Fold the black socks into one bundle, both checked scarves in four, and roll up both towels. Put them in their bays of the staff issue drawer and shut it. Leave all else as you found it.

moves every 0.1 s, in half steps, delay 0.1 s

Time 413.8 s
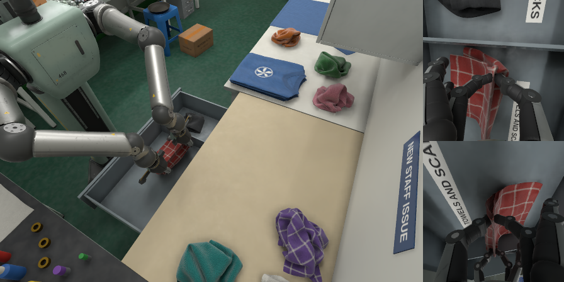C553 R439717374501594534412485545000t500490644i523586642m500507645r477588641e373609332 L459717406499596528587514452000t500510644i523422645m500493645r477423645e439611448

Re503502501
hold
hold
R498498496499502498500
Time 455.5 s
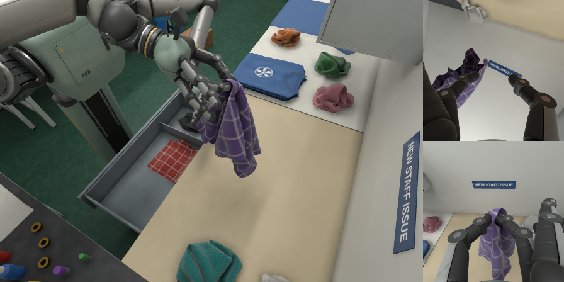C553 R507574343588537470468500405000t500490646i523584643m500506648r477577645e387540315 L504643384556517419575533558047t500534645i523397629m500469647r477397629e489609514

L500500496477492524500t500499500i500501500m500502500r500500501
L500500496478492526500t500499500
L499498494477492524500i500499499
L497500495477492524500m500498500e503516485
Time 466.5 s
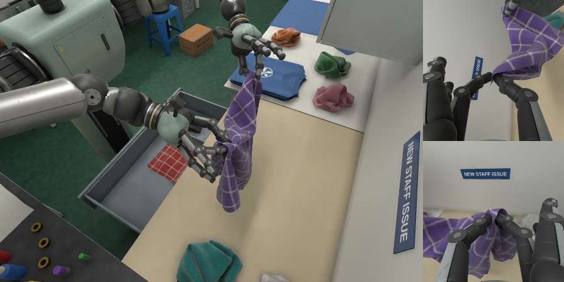C553 R505605326592529474473500404000t500490646i523585643m500506648r477577645e379563297 L526592373521531407459589520000t500509646i523419644m500493648r477422645e489581514

R499522514500498496500 L481436490518510483500
R497520515498498496500 L480432488518512483500e496438463
R498518517499498498500 L481432485518512483500
R498516517501498497500 L481438485516508484500
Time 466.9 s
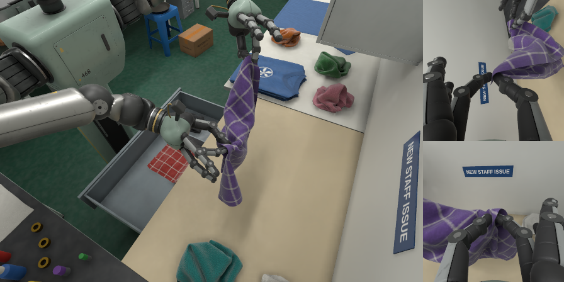C553 R505609329593527475474500403000t500490646i523585643m500506648r477577645e380565296 L523578371518541411472589535000t500509646i523419644m500493648r477422645e489569508

R498510513 L485460490510504490500
R498504505 L494484497505502497500
hold
hold
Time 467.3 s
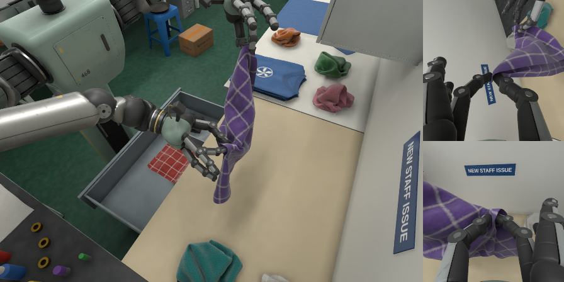C553 R505612331594526476475501403000t500490646i523585643m500506648r477577645e382567296 L520571369517546413479588542000t500509646i523419644m500492648r477422645e488561502

hold
hold
hold
R495496498
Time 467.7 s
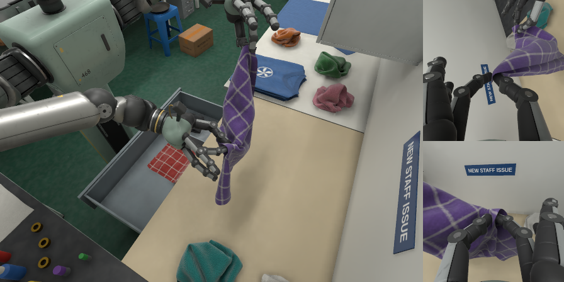C553 R505612331594526476475501403000t500490646i523585642m500506648r477577645e382567296 L520571369517546413478588542000t500509646i523419644m500492648r477422645e488561502

hold
hold
hold
Rt500524486i500503498m500463475r500502499
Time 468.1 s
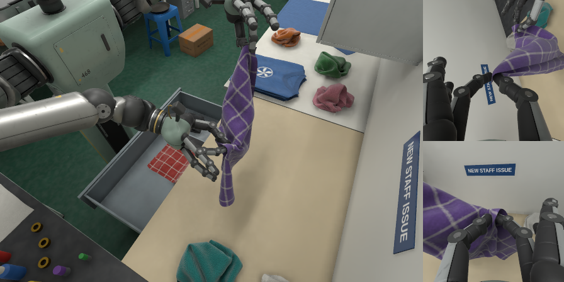C553 R505611331594526476475501403000t500490646i523585642m500506648r477577645e381567296 L520571369517546413478588542000t500509646i523419644m500492648r477422645e488561502

Rt500510493i500505497m500481487r500510495
Rt500489498i500511492m500509497r500518490
Rt500479499i500516488m500524498r500518489
Rt500476500m500527500r500513491
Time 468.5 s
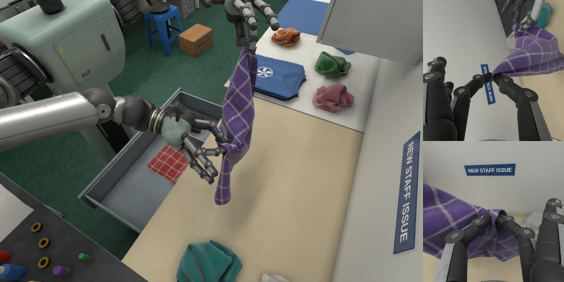C553 R505611331594526476475501403003t500487644i523590639m500508645r477589639e381567296 L520571369517546413478588542000t500509646i523419644m500492648r477422645e488561502

Rt500483501m500520501r500510492
Rt500492500m500508500
Rt500498500i500503497m500501500
hold
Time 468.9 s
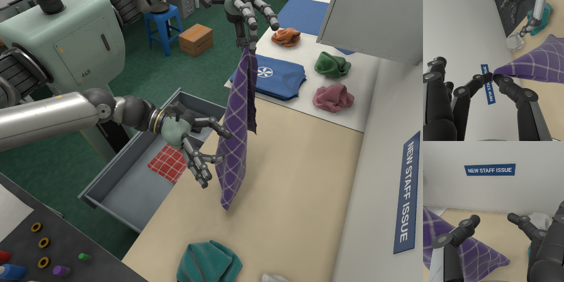C553 R505611331594526476475501403046t500468645i523601631m500531646r477601630e381567296 L520571369517546413478588542000t500509646i523419644m500492648r477422645e488561502

hold
R471500502498498501500i500503497 L495488498503502496500
R445502503499498503500 L492480498504504495500
R431504503501498502500 L488476495506504494500
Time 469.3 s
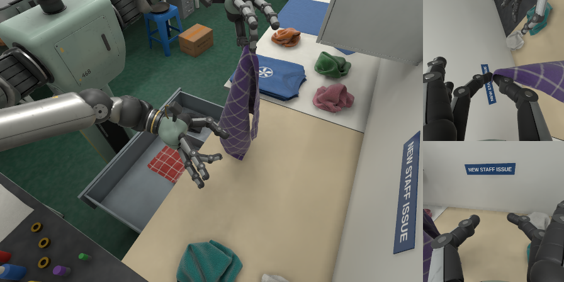C553 R501612331594527477476500403045t500468645i523600631m500530646r477602629e379567296 L520570369517547413480588544000t500509646i523419644m500492648r477422645e488560502

R435506506501498502500 L489478497508504493500
R441510505500498504500e459504491 L494480497508502493500
R448512505500498504500e459502492 L495482496506502494500
R451514506500498504500 L495484498506504494500
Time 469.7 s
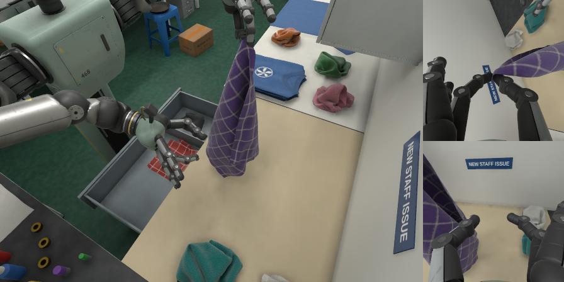C553 R488614332593529478477500403045t500468645i523600631m500530646r477602629e369569293 L519566368517551416485586549000t500509646i523419644m500492648r477422645e486556498

R452516508502496504500 L493482499506504494500
R454520507500494500500 L493484499504502495500
R456526508498494496500 L492486498
R458532507500492496500 L492488498
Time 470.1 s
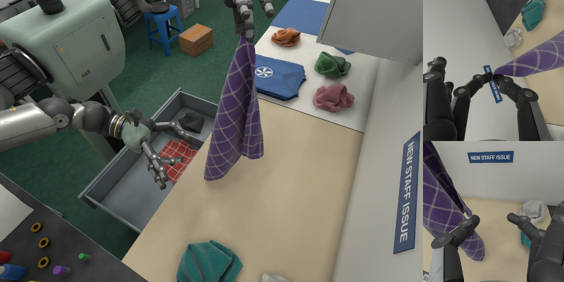C553 R478618333594530482481500402045t500468645i523601631m500530646r477602629e359573290 L518563367517553417489585552000t500509646i523419644m500492648r477422645e485552496

R464534508500492496500e442556490 L495488498
R474528512500492496500e475508500 L496490500
R483518507e501460506 L496492502
R490506503e511450508 L499496503
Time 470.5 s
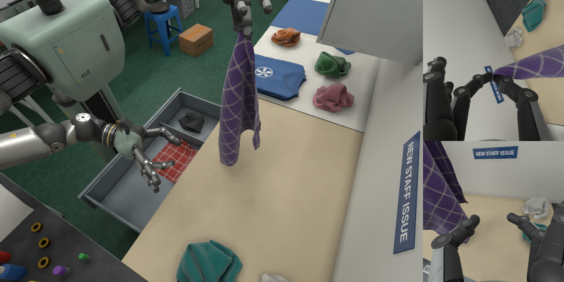C553 R471625335595527487486501401045t500468645i523601631m500530646r477602629e349582289 L517561366517553417489585552000t500509646i523419644m500492648r477422645e485551495

R495504503500498500500e511466508 L499496503
Re509484504
R496498502 L496494500
R496498502
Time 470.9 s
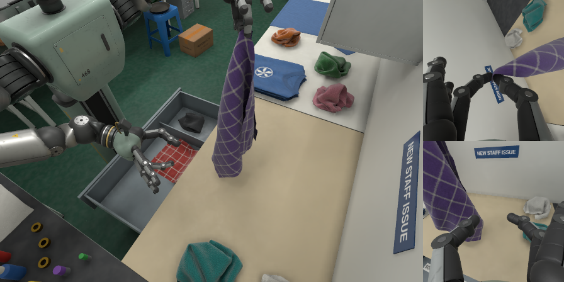C553 R470625335596526487487500401045t500468645i523601631m500530646r477602629e350574290 L517560366517553417489585552000t500509646i523419644m500492648r477422645e485551494

hold
hold
hold
hold
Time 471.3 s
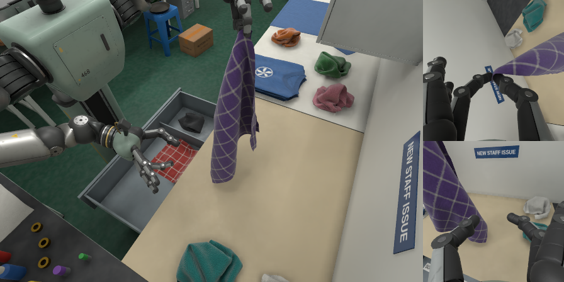C553 R470625335596527487487501401045t500468645i523601631m500530646r477602629e350574290 L517560366517553417489585552000t500509646i523419644m500492648r477422645e484550494

hold
R499500503
hold
hold
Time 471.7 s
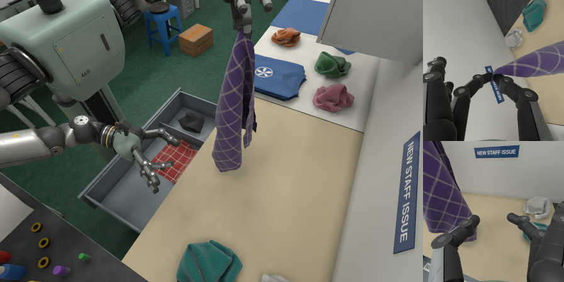C553 R470626335596527487487501401045t500468645i523601631m500530646r477602629e350574290 L517560366517553417489585552000t500509646i523419644m500492648r477422645e484550494

hold
hold
hold
hold
